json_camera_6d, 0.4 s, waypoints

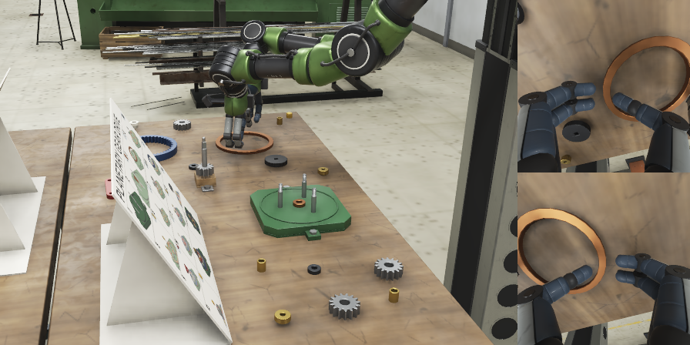R -22 -132 1763, -1 93 35, 20 -35 92, 29, tips 0 -23 130, 12 23 131, -12 23 131. L -53 -72 1627, 1 89 45, 20 -44 87, 21, tips 0 20 129, 12 -18 130, -12 -18 130. Base. Camera 622, 0 -91 -41
{"right": {"position": [-0.022, -0.132, 1.763], "rotation": [-0.980, -0.080, 0.183, 0.200, -0.346, 0.917], "gripper": 0.029, "thumb": [0.000, -0.023, 0.130], "index": [0.012, 0.023, 0.131], "middle": [-0.012, 0.023, 0.131]}, "left": {"position": [-0.053, -0.072, 1.627], "rotation": [-0.979, -0.082, 0.187, 0.204, -0.443, 0.873], "gripper": 0.021, "thumb": [0.000, 0.020, 0.129], "index": [0.012, -0.018, 0.130], "middle": [-0.012, -0.018, 0.130]}, "base": [0.000, 0.000, 0.000]}

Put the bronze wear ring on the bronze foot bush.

{"right": {"position": [-0.023, -0.110, 1.768], "rotation": [-0.980, -0.081, 0.183, 0.200, -0.345, 0.917], "gripper": 0.022, "thumb": [0.000, -0.019, 0.129], "index": [0.012, 0.020, 0.131], "middle": [-0.012, 0.020, 0.130]}, "left": {"position": [-0.051, -0.054, 1.641], "rotation": [-0.979, -0.083, 0.186, 0.204, -0.443, 0.873], "gripper": 0.022, "thumb": [0.000, 0.020, 0.129], "index": [0.012, -0.019, 0.130], "middle": [-0.012, -0.019, 0.130]}, "base": [0.000, 0.000, 0.000]}
